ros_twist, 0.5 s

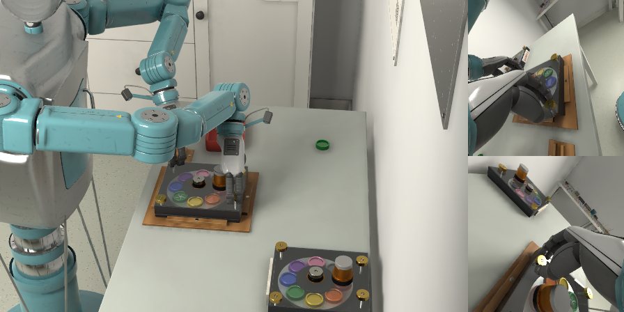R 519 -48 60, 0 0 -100, 4 -100 0, 23, tips 15 28 124, 24 66 125, 6 66 125. L 350 79 59, 0 1 -100, -54 84 1, 16, tips 14 -31 124, 23 -62 125, 6 -62 125. Base. Camera 690 -1465 1150, -10 82 -57, 99 12 -1

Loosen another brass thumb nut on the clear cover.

right_twist: {linear: {x: 0.000, y: 0.000, z: 0.000}, angular: {x: 0.00, y: 0.00, z: -0.07}}
right_gripper: {position: 0.001}
right_thumb: {thumb_x: 0.004, thumb_y: 0.044, thumb_z: -0.014}
right_index: {index_x: -0.004, index_y: -0.023, index_z: -0.007}
right_middle: {middle_x: 0.001, middle_y: -0.020, middle_z: -0.006}
left_twist: {linear: {x: 0.000, y: -0.001, z: 0.002}, angular: {x: -0.02, y: 0.00, z: 0.08}}
left_gripper: {position: 0.022}
left_thumb: {thumb_x: -0.004, thumb_y: 0.024, thumb_z: 0.005}
left_index: {index_x: 0.002, index_y: -0.014, index_z: 0.002}
left_middle: {middle_x: 0.000, middle_y: -0.014, middle_z: 0.002}
cmd_vel: {linear: {x: 0.000, y: 0.000}, angular: {z: 0.000}}
